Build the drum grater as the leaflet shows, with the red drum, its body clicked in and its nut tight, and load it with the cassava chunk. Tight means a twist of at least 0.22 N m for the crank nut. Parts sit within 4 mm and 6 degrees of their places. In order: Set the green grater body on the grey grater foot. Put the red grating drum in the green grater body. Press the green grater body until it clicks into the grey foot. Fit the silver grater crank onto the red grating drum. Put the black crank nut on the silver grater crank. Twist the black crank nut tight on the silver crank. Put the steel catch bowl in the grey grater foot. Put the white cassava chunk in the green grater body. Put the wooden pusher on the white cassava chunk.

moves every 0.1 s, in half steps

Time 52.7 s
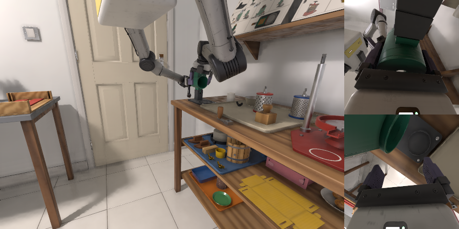C516 R538517480495593537589522459093e542494384 L541519504538492408592500538082e458487512

L500504500500500500500
hold
hold
hold
R500498500 L500502500500500500500
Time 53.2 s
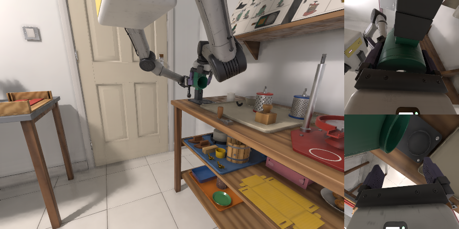C516 R538517480495593537589522459093e542494384 L541519504538492408592500538082e459487512

hold
L500504500498500501500
L498506501
L498508501
hold
L497510499501500502500
L497512499
L496512497503498501500
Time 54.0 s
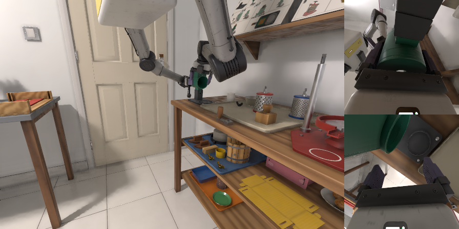C516 R538517480495593537589522459093e542494384 L541519504538492408592500538082e458487512

L496514497
L499500498500500500500
hold
hold
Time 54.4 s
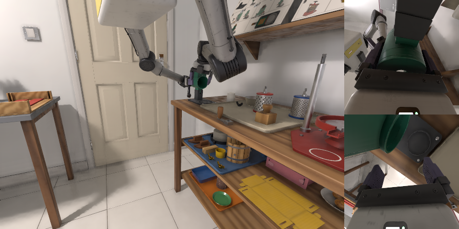C516 R538517480495593537589522459093e542494384 L541519504538493408592500538082e458487512

hold
hold
L499498498
L499496498
L499494498
hold
L499492498
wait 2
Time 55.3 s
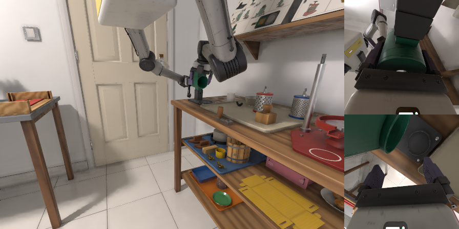C516 R538517480495593537589522459093e542494384 L541519504538493408592500538082e458487512

L498504501
hold
hold
L500502500
L500498500500500500500
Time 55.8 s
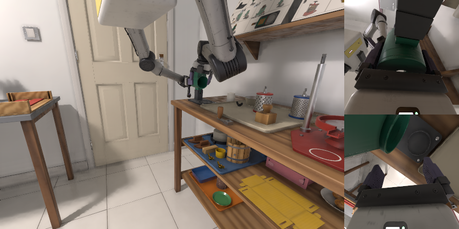C516 R538517480495593537589522459093e542494384 L541519504538493408592500538082e458487512

hold
hold
hold
L500500500500500500514
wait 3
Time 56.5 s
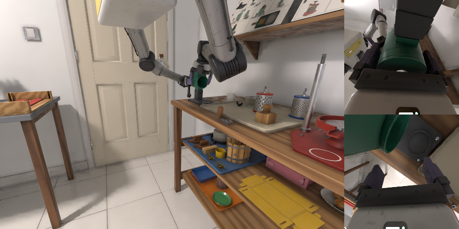C516 R538517480495593537589522459093e542494384 L541519504538493408592500538094e458487512

hold
hold
R501504497503500501500 L497500504
R504512489508504503500 L492500520
R505524475517508507500 L484500539
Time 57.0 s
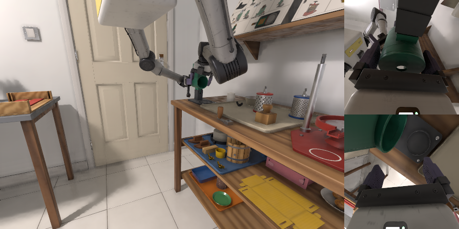C516 R538518479494592540588523459093e542495381 L540519505538493408592500538094e458487512

R509540455532514515500 L473502563504500500500
R513550433546518520500 L470500578513502500494
R514544412552520523500 L476482572529506499500
R512530400555518524500 L488456553544512498500
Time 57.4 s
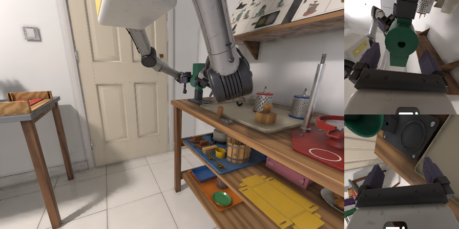C516 R541528463488571570576552460093e536507355 L534516522535507407593494535094e460481517

R510510394552516528500 L503424528555514499504
R508490391547512530500 L516400501555516499500e456428556
R510472390541510529500 L527392478553518498500
R511458392535508529500 L536394460549520495500
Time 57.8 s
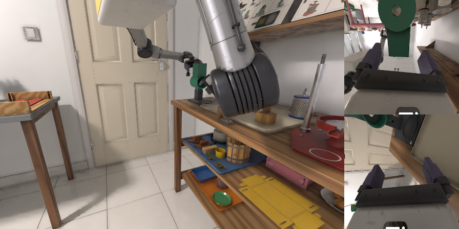C516 R543526442484544588561575473093e530507322 L537498522525540412596483520088e452466528

R510450394531504531500 L539404444547522496500
R511444396528502533500 L541414435549526495500
R514438399522502536500 L546428421552530492500
R516434402519502538500 L549446410553534489500
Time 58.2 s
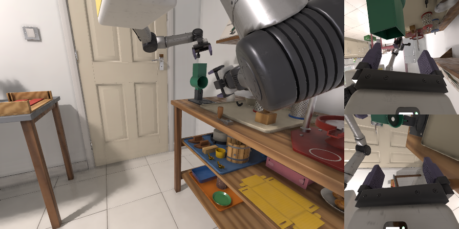C516 R545514420479522595540591488093e533496297 L546479508512570430597476493088e460457532

R519432403517502538500 L549474402554536487500
R520432410515502539500 L551500396553538485500
R520440420513502538500 L553524395549538482500
R520450436510504533500 L552538398544536480500
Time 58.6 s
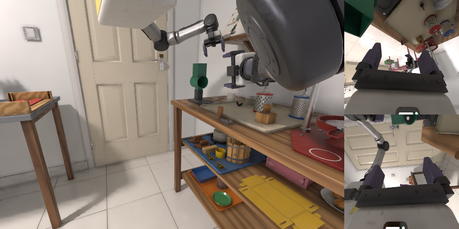C516 R550499398477504597509600498093e526486282 L559479483506593464585476453088e479456528

R514464457507502523500 L551550401541534479500
R508478476504500513500 L553556404538532478500
R506490490 L554560406536530478500e575514444
R501496497501502502500 L554560408534528478500
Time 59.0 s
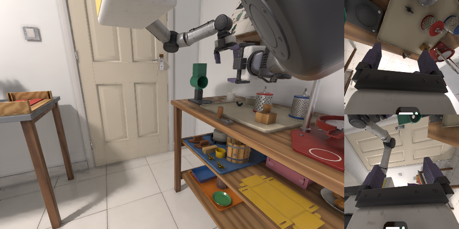C516 R552495394478500598501600500093e524483277 L571492462516598490567482428088e497459516

R500500500 L557560409533526477500
L558560406530524476500
L559562408530522476500
L558558410529522477500e558514415
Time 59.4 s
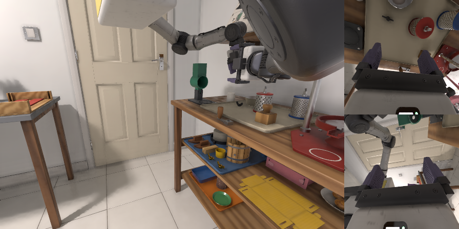C516 R552495394479500598500600500093e523483277 L584505442532594509550491414088e511463500

L550550421526520480500e548508422
L544540436521514483500e537508430
L534532452515510486500e526508445
L523524466511508490500
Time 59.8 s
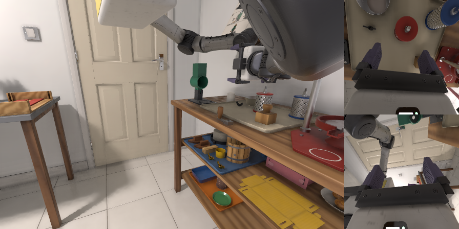C516 R552495393479500598500600500093e523483277 L593513428545588518540499408088e520465484

L512514483506504495500
L504506494
hold
hold
hold
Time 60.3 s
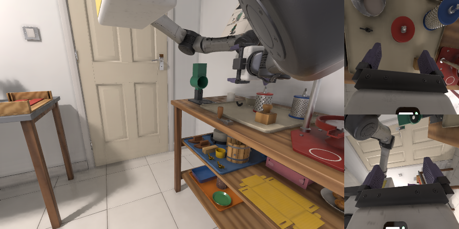C516 R552495394479500598500600500093e523483277 L594514427546587519539500408088e521466481

L509506504500508500500
L519514511500520500500
L534528519500532500500
L545542522500540500500
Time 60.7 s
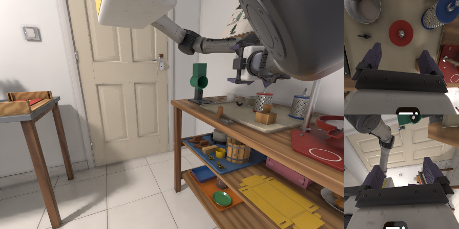C516 R552495394479500598500600500093e523483277 L596516428548587514529500404088e521465483

L546550520500536500500
L543552514500526500500
L535548507500514500500
L526542503500506500500e508506471
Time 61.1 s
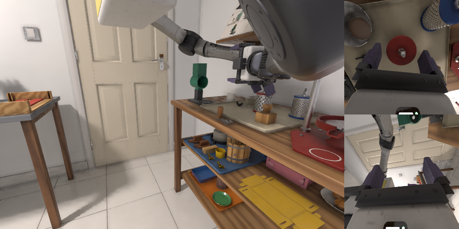C516 R552495394479500598500600500093e523483277 L607528432550587503506500400088e522467479

L518532500
L512520501500502500460
L505510502500500500460
L503504501500500500460
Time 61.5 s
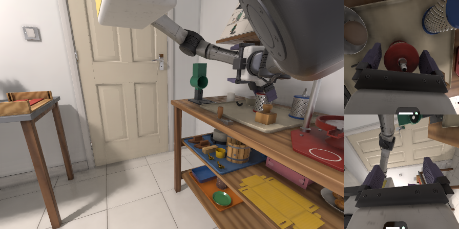C516 R552495394479500598500600500093e523483277 L610533432550587502505500400088e523467475

hold
L499500498500500500460
L499500498500500500460
L500500500500500500490
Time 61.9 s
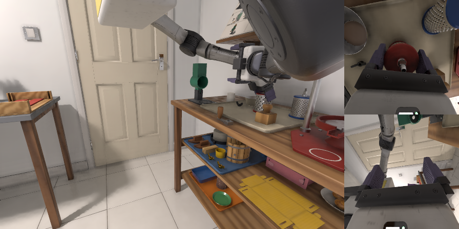C516 R552495394479500598500600500093e523483277 L610533432550587502504500400069e523468475

L500500500500500500490
L500496500500500500490
L500480500
L500462500
L501456502
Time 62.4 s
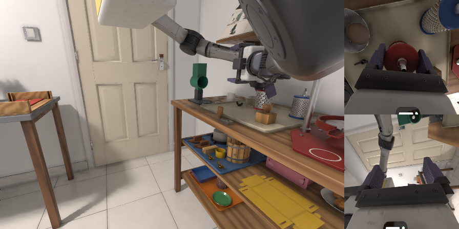C516 R552495394479500598500600500093e523483277 L610528432550587502504500400069e523466477

L501462502
L500478500
hold
hold
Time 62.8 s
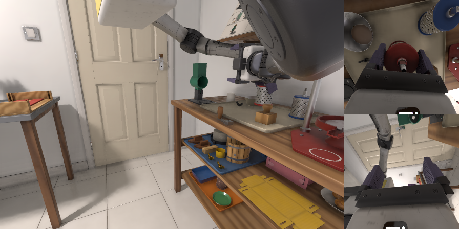C516 R552495394479500598500600500093e523483277 L610524432550587502504500400069e523464479

R504500513 L487496506490496503500
R510500529 L471492514479492508500
R516504550 L449486528469486518500e466504562
R522506563 L430480535456480524500e452506578
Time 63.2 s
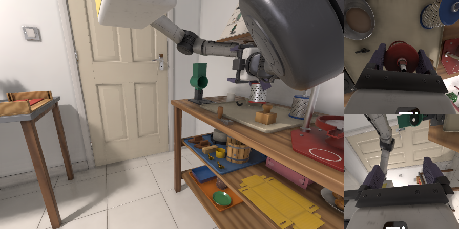C516 R554496401478500598500600500093e527486282 L601522436542590490513483402069e519465486

R521504559 L419474539448476530500e437510585
R514504542 L413470541446474536500e431512581
R509504522 L411468536447474538500
R504502509 L415464531448472539500
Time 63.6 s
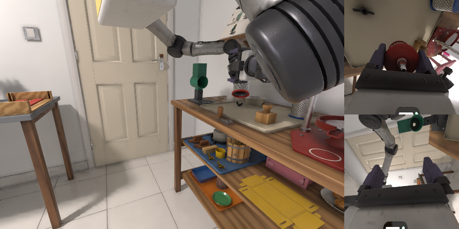C516 R557496409478500598500600500093e533491290 L585516443526590464536457417069e505467504

R501500502 L420464527451470540500
L424464522454468541500
L428466514457466544500
L436466505459466543500
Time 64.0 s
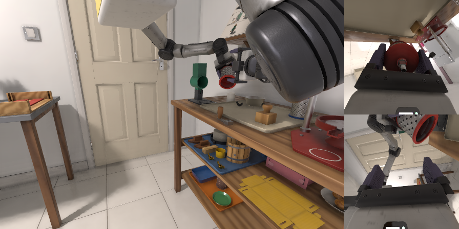C516 R557496409478500598500600500093e533491290 L568508448512579439568449447069e490471513

L444470495459462543500e447510524
L449474488462460544500
L456476479465458542500
L463480471466456539500
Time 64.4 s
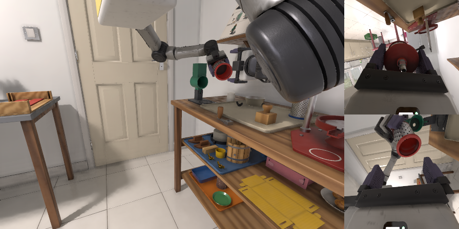C516 R557496409478500598500600500093e533491290 L556502445512560421594468490069e479473517

L470484466469458536500
L475488468473462531500
L483492475479472521500
L490496485487482513500
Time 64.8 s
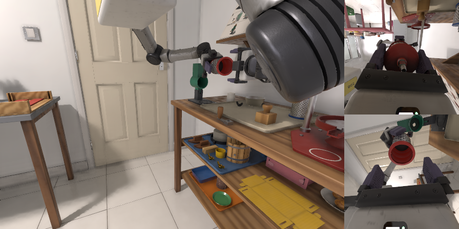C516 R557496409479500598500600500093e533491290 L552500438522549415598488518069e471477517

L496496491493490508500
L500498496497494504500
hold
hold
hold
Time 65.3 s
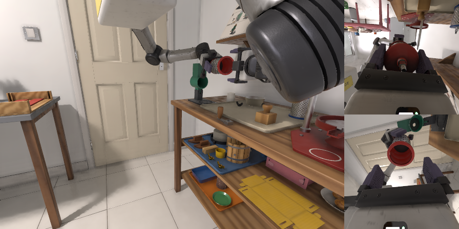C516 R557496409479500598500600500093e533491290 L551499438524547415597491522069e469478517

R496498520
R490496538498498501500
R488496551497498499500
R488496553
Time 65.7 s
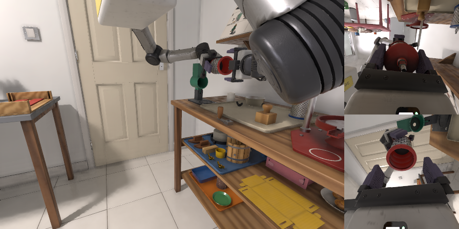C516 R556496416478501597500600499093e536493295 L551499438524548415597491522069e469478517

R490498543
R492500529
R497502513
R499500503
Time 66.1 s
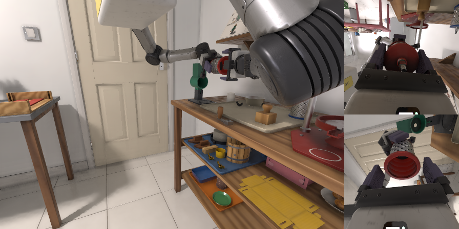C516 R554496423478501597500600499093e539494300 L551499438524548415597491522069e469478517

hold
R500500500500500500460
R500500500500500500460
R500500500500500500460
hold
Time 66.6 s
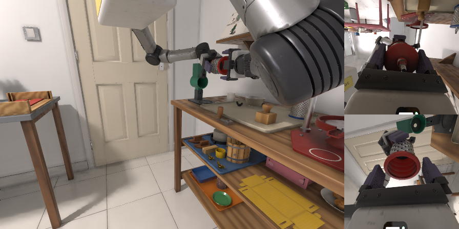C516 R554495423478501598501600499085e539494300 L551499438524547415597491522069e469478517

R500500500500500500460
R500500500500500500460
R500500500500500500490
R500500500500500500490
R500500500500500500490
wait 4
L500500500500500500519
hold
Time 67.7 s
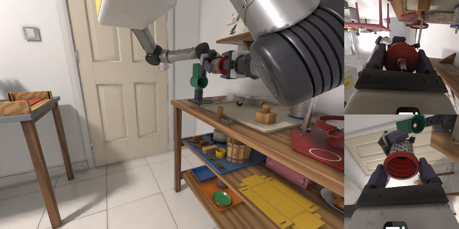C516 R554496423478501598501600499077e539494300 L551499438524547415597491522069e469478517

hold
hold
hold
hold
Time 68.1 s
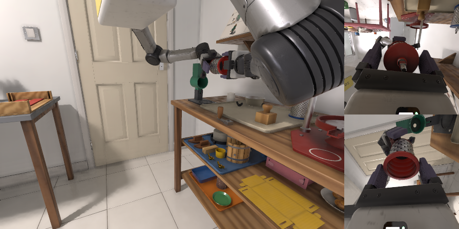C516 R554496423478502598501600498077e539494300 L551499437524547415597491522088e469478517

L497496508
L494486523
L487474545500500500492
L481464570503498501500
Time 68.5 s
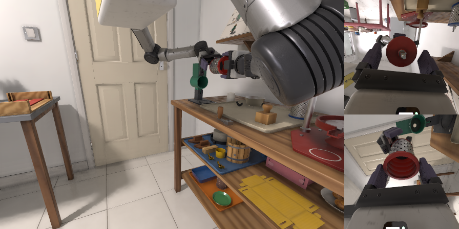C516 R554496423478502598501600498077e539494300 L549495444524547415597491522088e466476520

L479462591509496504500
L478466607519492506500
L481470619525490510500
L482474625527488513500
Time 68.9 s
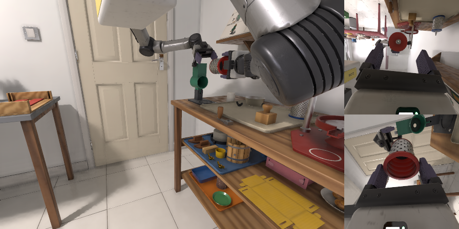C516 R554496423478502598501600498077e539494300 L545489465526559423596492527080e457464530

L484476624527488513500
L484478624530488516500
L484482620531490518500
L485484613530490519500e485448519
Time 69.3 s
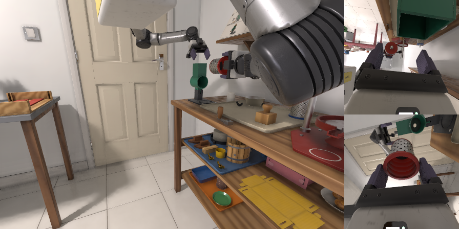C516 R554496423478502598501600498077e539494300 L541484492524576440594497534080e450451536

L486490592525492514500
L490494565519494511500
L494498537511496508500
L499500516
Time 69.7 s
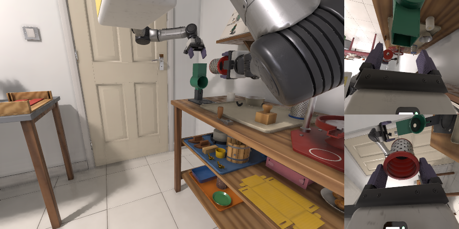C516 R554496423478502598501600498077e539494300 L539482507519586453592500539080e448445538

L501500506503500501500
hold
hold
hold
L501516497
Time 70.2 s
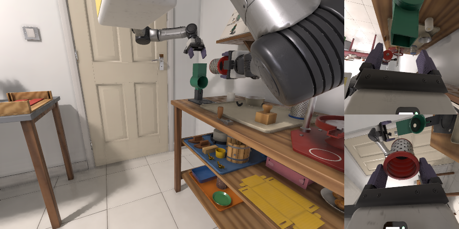C516 R554496423478502598501600498077e539494300 L539482508519586453592500538080e449445538

L503534496
L506552490
L508562485
L508560480
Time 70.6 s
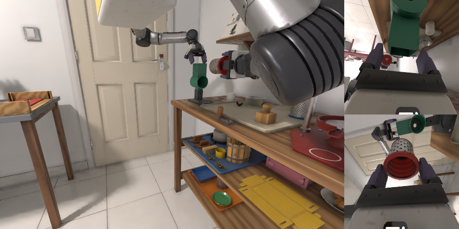C516 R554496423478502598501600498077e539494300 L540490506519586453592500538080e450449536

L508548480
L508534485
L505524488
hold
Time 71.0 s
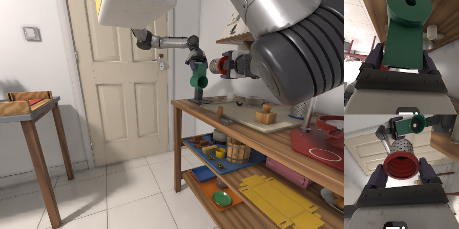C516 R554496423478502598501600498077e539494300 L541500503519586453592500538080e452453535

hold
hold
L501500502502500499460
L500500500500500500460
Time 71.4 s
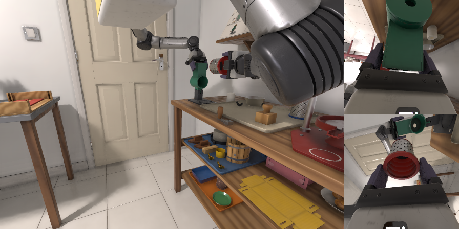C516 R554496423478502598501600498077e539494300 L541501502519587454592500538080e452454535

L500500500500500500460
hold
L500500500500500500460
L500500500500500500460
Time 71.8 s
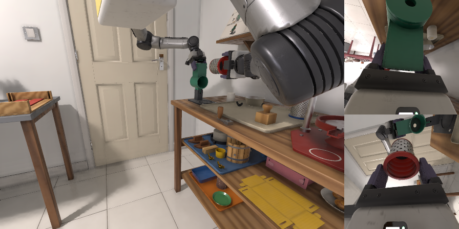C516 R554496423478502598501600498077e539494300 L541501502519587454592500538063e452454535

L500500500500500500490
L500500500500500500490
L500500500500500500490
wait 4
L500498500
L500496500
hold
hold
L500494500
L500492500
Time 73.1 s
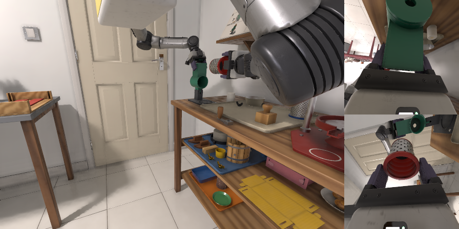C516 R554496423478502598501600498077e539494300 L541501502520587454592499538063e452453535

hold
hold
L501496502
hold
hold
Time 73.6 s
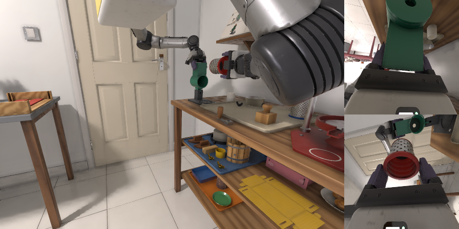C516 R554496423478502598501600498077e539494300 L541500502519587454592500538063e452453535

L500498500
L500496500
L500488500
L500480500
L500478500
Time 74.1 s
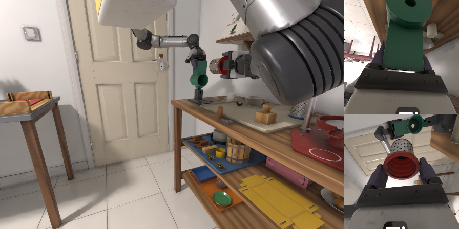C516 R554496423478502598501600498077e539494300 L541498502520587454592499538063e452452535

L499480503
L499488503498500501500
hold
L500508500
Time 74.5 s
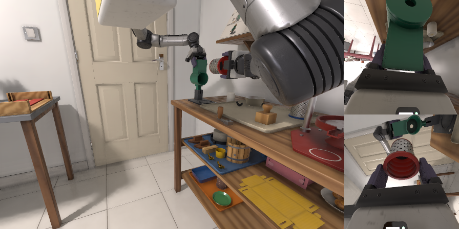C516 R554496423478502598501600498077e539494300 L541496502519586454592500538063e452452535

L500516500
L500520500
L500518500
L500514500
